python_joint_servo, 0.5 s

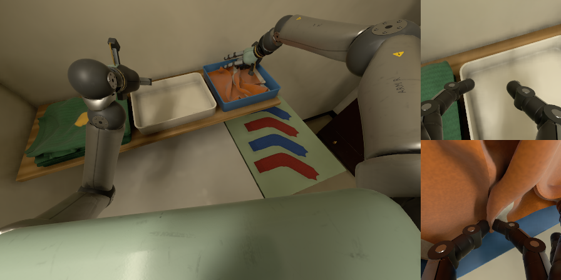R joints 100 29 -122 54 -32 21 47, 836 -244 1187, 52 31 -79, 0 93 37, 0, tips 0 -10 145, 23 84 142, 0 8 148, -23 85 142. L joints 27 19 -21 134 23 -103 85, 594 202 1325, 81 2 -59, -9 -98 -15, 40, tips 0 29 145, 23 -103 129, 0 -28 146, -23 -103 129. Torso joints 942. Base. Head -6 59. Camera 125 -8 1653, 51 -6 -86, -11 -99 0
right.servo_j([1.739, 0.506, -2.124, 0.937, -0.557, 0.359, 0.828])
right.gripper.move(0.000)
right.move_thumb(0.000, -0.010, 0.145)
right.move_index(0.023, 0.084, 0.142)
right.move_middle(0.000, 0.008, 0.148)
right.move_ring(-0.023, 0.085, 0.142)
left.servo_j([0.468, 0.328, -0.365, 2.342, 0.397, -1.804, 1.483])
left.gripper.move(0.040)
left.move_thumb(0.000, 0.029, 0.145)
left.move_index(0.023, -0.103, 0.129)
left.move_middle(0.000, -0.028, 0.146)
left.move_ring(-0.023, -0.103, 0.129)
torso.move(0.942)
base.move(0.000, 0.000, 0.000)
head.move(-0.110, 1.026)

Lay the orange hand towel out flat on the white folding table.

right.servo_j([1.791, 0.578, -2.071, 1.018, -0.590, 0.385, 0.847])
right.move_thumb(0.000, 0.023, 0.123)
right.move_index(0.023, 0.078, 0.145)
right.move_middle(0.000, -0.040, 0.108)
right.move_ring(-0.023, 0.082, 0.144)
left.move_index(0.023, -0.103, 0.130)
left.move_middle(0.000, -0.028, 0.147)
left.move_ring(-0.023, -0.102, 0.129)
